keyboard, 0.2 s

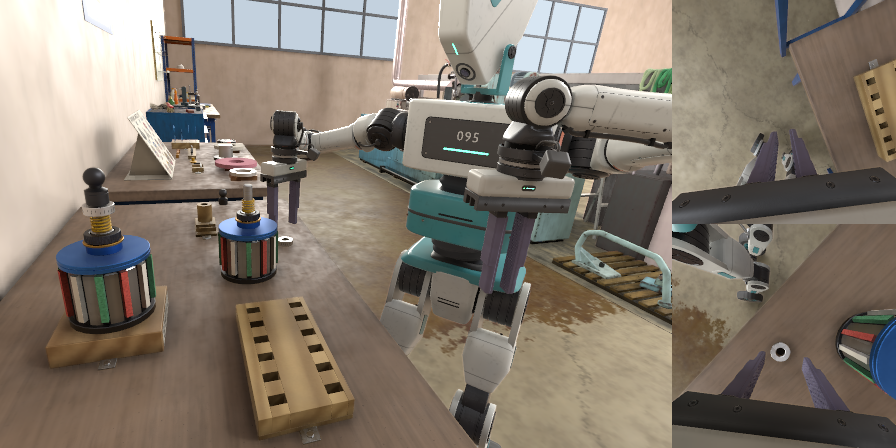R -121 355 988, -1 100 -1, -57 -1 -82, 68. L 256 262 516, 0 100 0, -100 0 -8, 22. Base. Camera 419, 2 33 94, 100 -6 0

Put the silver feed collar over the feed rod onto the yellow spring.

R> d3 f11 w4
